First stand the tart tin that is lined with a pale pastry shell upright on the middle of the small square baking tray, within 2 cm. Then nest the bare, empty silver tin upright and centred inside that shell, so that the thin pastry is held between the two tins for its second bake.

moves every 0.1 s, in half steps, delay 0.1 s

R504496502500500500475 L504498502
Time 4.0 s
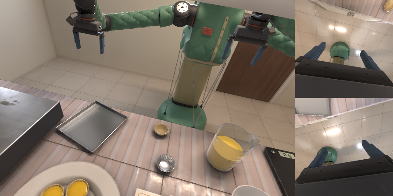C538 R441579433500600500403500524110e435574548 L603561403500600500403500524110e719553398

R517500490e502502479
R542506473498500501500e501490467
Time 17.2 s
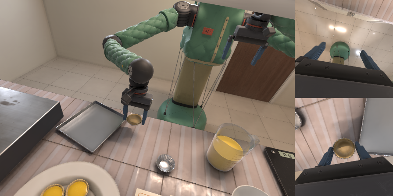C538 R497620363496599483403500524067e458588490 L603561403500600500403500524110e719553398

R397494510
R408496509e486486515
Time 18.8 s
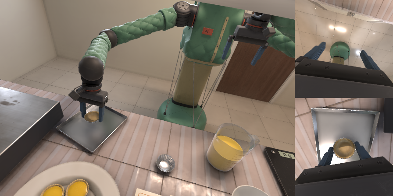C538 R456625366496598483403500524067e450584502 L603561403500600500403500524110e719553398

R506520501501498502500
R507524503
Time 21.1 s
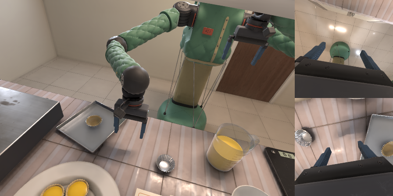C538 R498618343497599484402500519085e468584475 L603561403500600500403500524110e719553398

R591498452e569504431 L501498502
R583498458499496498500e565502439
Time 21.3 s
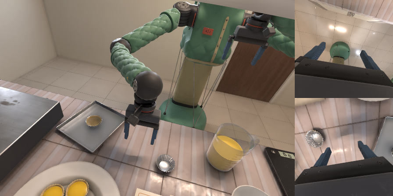C538 R508619337496599483402499518085e474585468 L603561403500600500403500524110e719553398

R574496462
R567496467
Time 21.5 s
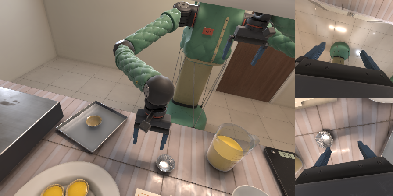C538 R516619333497599483401500516085e479585463 L603561403500600500403500524110e719553398

R556496472
R547498476
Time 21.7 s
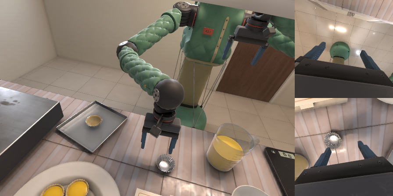C538 R523619329497599483401500516085e484584459 L603561403500600500403500524110e719553398

R538498481
R531498485
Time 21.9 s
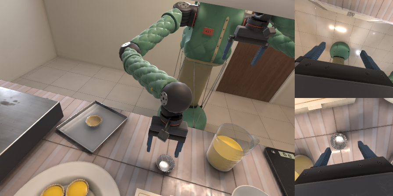C538 R527619326497599483401500516085e488584455 L603561403500600500403500524110e719553398

R522498489
R514496495
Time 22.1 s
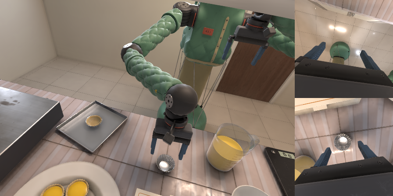C538 R530619325497599483401500516085e490584453 L603561403500600500403500524110e719553398

hold
R501496502
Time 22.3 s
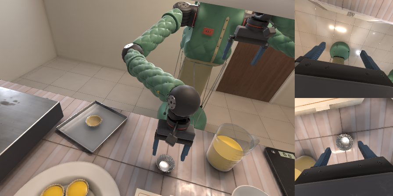C538 R531619324497599483401500516085e492584452 L603561403500600500403500524110e719553398

hold
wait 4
R500496503
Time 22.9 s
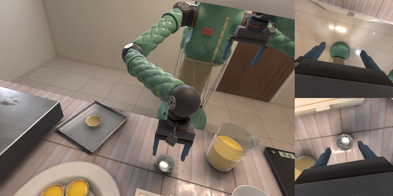C538 R531619324497599483401500516085e492584452 L603561403500600500403500524110e719553398

hold
R500496503
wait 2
R498518501
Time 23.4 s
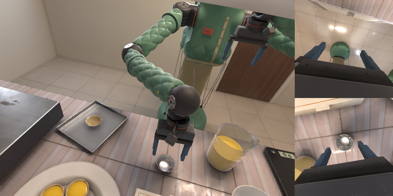C538 R531619324497599483401500516085e492584453 L603561403500600500403500524110e719553398

R498538501498498501500
R499546498
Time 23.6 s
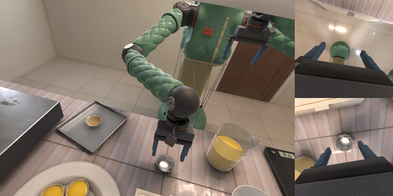C538 R531623324497598483401500516085e492586453 L603561403500600500403500524110e719553398

R499536498e517510490
R499524498
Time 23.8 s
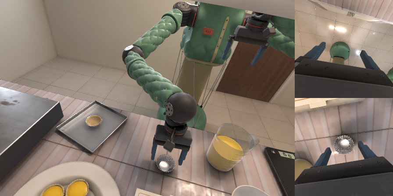C538 R531628324497598483401500515085e492587453 L603561403500600500403500524110e719553398

R499512498500500500497
R502506499
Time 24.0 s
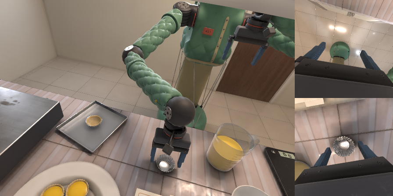C538 R530629323497598482401500515085e492587453 L603561403500600500403500524110e719553398

R501504502
R501500502500500500497
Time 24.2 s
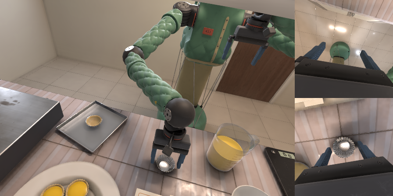C538 R530630323497598483401500515082e493588453 L603561403500600500403500524110e719553398

hold
R501496502500500500497
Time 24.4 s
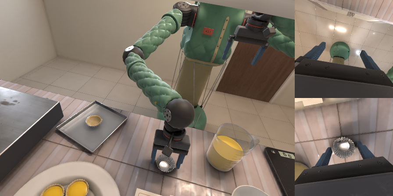C538 R530630323497598483401500515079e493588453 L603561403500600500403500524110e719553398

hold
R500496503500500500497
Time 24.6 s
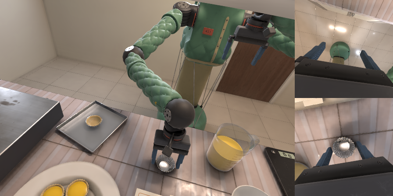C538 R530630323497598483401500515076e493588453 L603561403500600500403500524110e719553398

hold
R501496502500500500497
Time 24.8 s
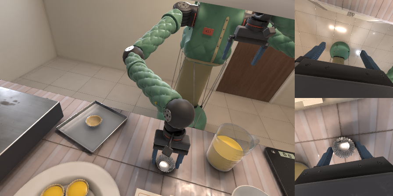C538 R530630323497598483401500515073e493588453 L603561403500600500403500524110e719553398

hold
R501496502500500500497
